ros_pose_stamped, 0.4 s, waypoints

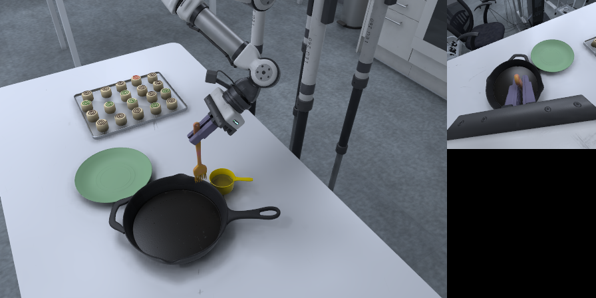R 633 338 978, 77 -14 -63, -18 -98 0, 6. Base. Camera 923 977 1590, -37 -63 -68, -87 50 0
pose: {position: {x: 0.6332, y: 0.3382, z: 0.9784}, orientation: {x: 0.898, y: -0.082, z: 0.429, w: 0.039}}
gripper: {position: 0.0063}
base: {forward: 0.0000, left: 0.0000, turn_left: 0.000}

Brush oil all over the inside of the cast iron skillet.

pose: {position: {x: 0.5637, y: 0.3300, z: 0.9764}, orientation: {x: 0.898, y: -0.083, z: 0.430, w: 0.042}}
gripper: {position: 0.0000}
base: {forward: 0.0003, left: 0.0003, turn_left: 0.000}
